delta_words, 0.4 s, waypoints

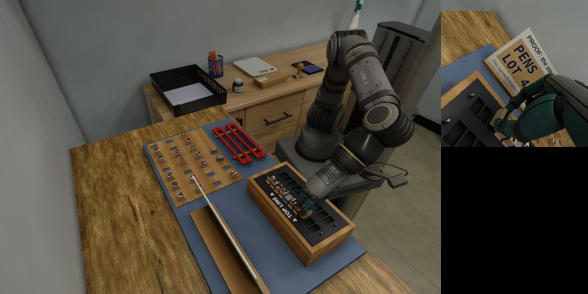R 176 437 311, -14 99 9, -88 -8 -47, 0, tips 18 27 105, 18 51 106, 4 28 69. Base. Camera 550, -1 65 76, 100 1 0

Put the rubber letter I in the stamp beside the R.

R left 1 down 8 away 2 tipaway 1 tipright 1 open 1t500505499i499495498m500500500 B500500500
